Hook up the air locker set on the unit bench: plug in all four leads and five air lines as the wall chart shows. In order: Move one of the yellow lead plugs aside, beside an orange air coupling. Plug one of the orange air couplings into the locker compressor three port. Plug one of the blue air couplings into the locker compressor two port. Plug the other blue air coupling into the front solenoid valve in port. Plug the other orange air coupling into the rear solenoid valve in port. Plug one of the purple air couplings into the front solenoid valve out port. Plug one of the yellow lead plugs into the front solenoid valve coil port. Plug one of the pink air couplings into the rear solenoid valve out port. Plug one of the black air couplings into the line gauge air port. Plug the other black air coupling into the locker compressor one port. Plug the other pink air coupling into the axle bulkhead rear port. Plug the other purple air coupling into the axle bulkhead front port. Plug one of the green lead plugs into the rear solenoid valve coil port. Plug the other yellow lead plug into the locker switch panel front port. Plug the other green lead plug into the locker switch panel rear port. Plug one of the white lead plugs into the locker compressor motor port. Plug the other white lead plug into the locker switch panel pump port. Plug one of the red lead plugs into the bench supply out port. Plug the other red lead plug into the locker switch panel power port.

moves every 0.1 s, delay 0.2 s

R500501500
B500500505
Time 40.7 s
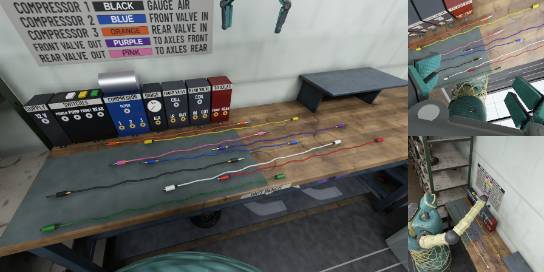C541 R527519373500600500594500465112e608484287 E521541

B500500516
B500500532
R497501501 B500500547
B500500558
R497501500 B500500565
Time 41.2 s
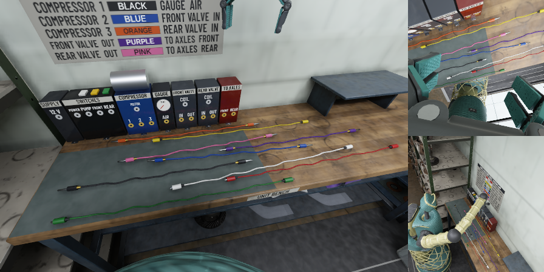C541 R527519373500600500594500465112e610484285 E521541

B500500569
R499501500 B500500569
B500500565
B500500556
B500500545
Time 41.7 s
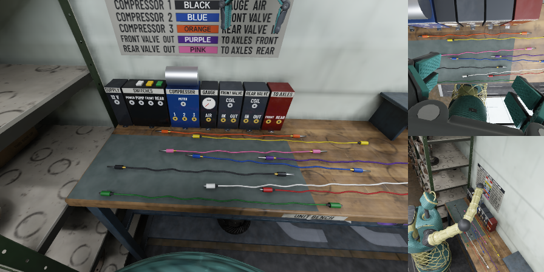C541 R526519373500600500594500465112e610484284 E521541

R501501499 B500500529
R502501499 B500500514
R503500499
hold
hold
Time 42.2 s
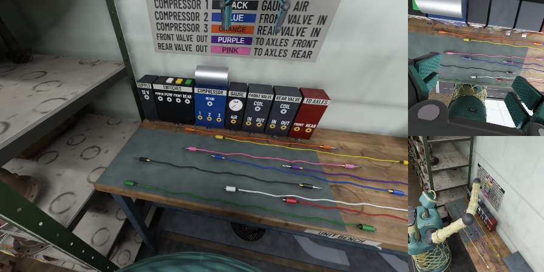C541 R527519373500600500594500465112e608484287 E521541

hold
E494497
E473486
E443470
E419457
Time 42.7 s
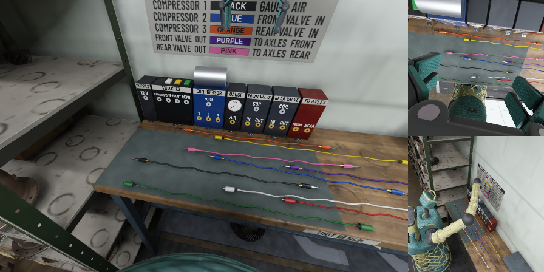C540 R525519373500600500594500466112e608484288 E521541

E413454
E429463
hold
hold
hold
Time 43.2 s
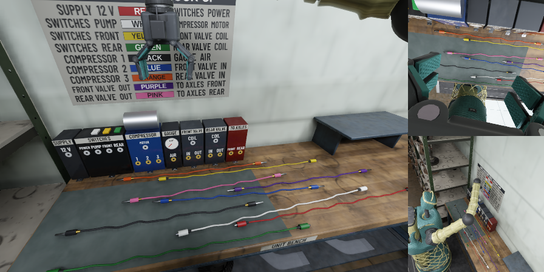C529 R469524370500600500600500504112e578489322 E499529

hold
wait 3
E500505
E500522
E500539
E500543
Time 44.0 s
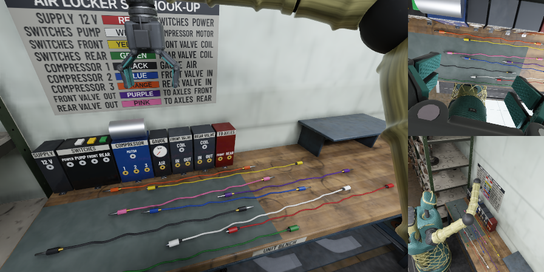C528 R463524369500600500600500508112e574489325 E496528

E500531
hold
hold
hold
hold
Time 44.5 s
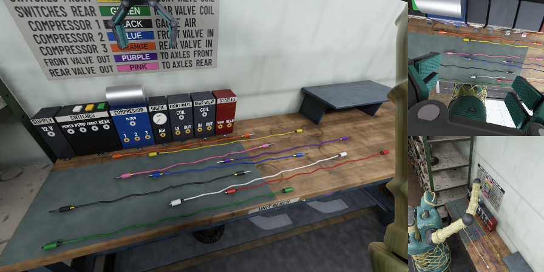C537 R463521370500600500600500508112e574486327 E496538

hold
hold
R499506500500497500500
R498512501500493500494
R497521502501489500500
R497529502501485500490
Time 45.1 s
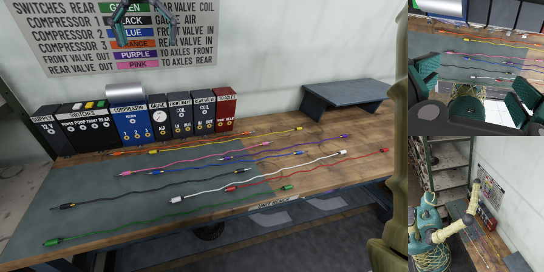C538 R463522370500600500599500512112e574486327 E496539

R497532503501483500500
R496532503501482500496
R496532502501482501500
R496532502500482501496
R497532503500482500500
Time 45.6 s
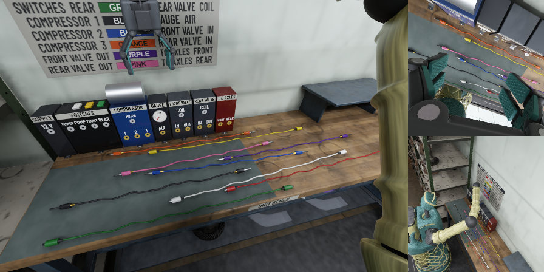C538 R461537372500600502591500541096e576494334 E496539

R496532503501483500495e502514511
R496532502501483501500e503514510
R496532502501482501496
R497532502501482501500
R496532503500483501496
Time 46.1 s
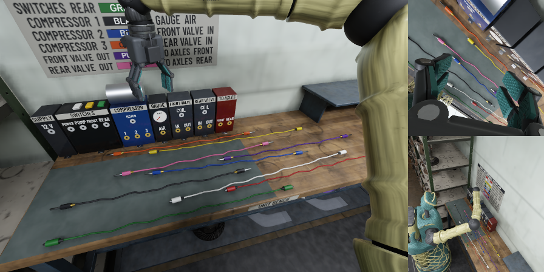C538 R459555373498600502572500569083e577503342 E496539

R496532502500483501500
R496532502501482501495
R497533503501482501500
R497531502500483501496
R497526502500486501500
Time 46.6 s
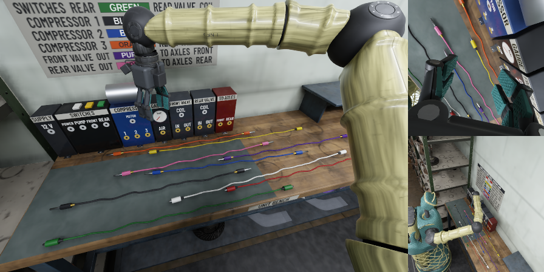C538 R457572374495600502545500589072e578515349 E496539

R497521501501489500500
R497518500500490500500e500522510
R497516500500491500496e501546519
R498514501500493500500e500562523
R500511502500495500500e497566521
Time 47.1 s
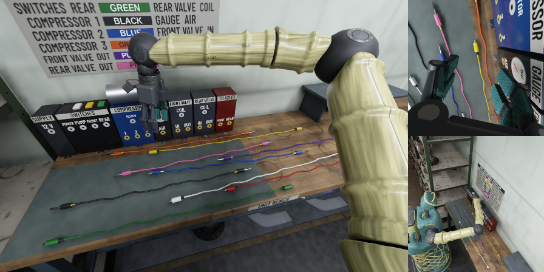C538 R456584375494600501522500598065e578526355 E496539

R499508500500496500500e492568518
R498507499500497500500e486572515
R500507501500498500500e485563510
Re489537505
hold
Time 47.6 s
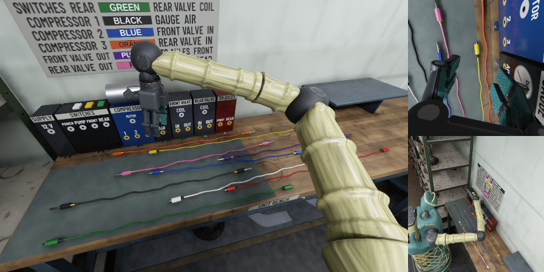C538 R455588376493600501513500599064e575563366 E496539

hold
hold
hold
hold
hold
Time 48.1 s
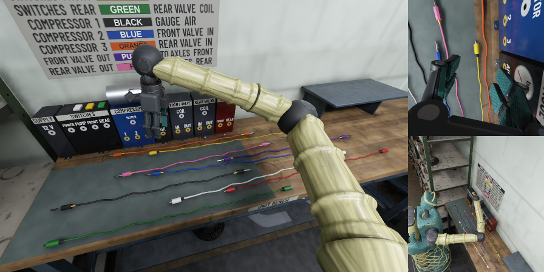C538 R456590376493600501513500599064e572575367 E496539

hold
hold
R499502500
hold
hold
hold
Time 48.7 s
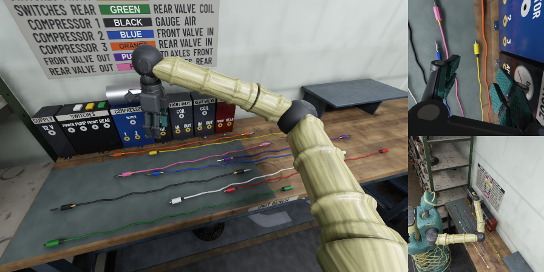C538 R455590376493600501513500599064e572575367 E496539

R500500491500500503492e509490498
R499498481499501507500e516487497
R498494466499502512500e522496496
R496493454498503516500e523510496
R495494448497503518500
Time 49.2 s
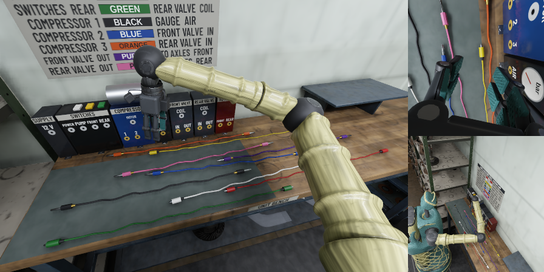C538 R455590372489599500513501599055e576572366 E496539

R496492447497503519500
R496492447497504519500
R496493451497504518500e515520495
R497495462498503514500e509520497
R498497475498502509500
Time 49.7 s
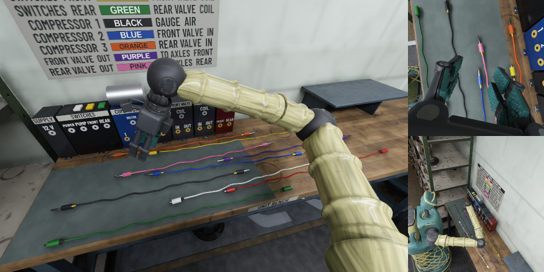C538 R453585342454589499518511598056e588580364 E496539

R499499488
R499499497499500502500
hold
hold
R499501499
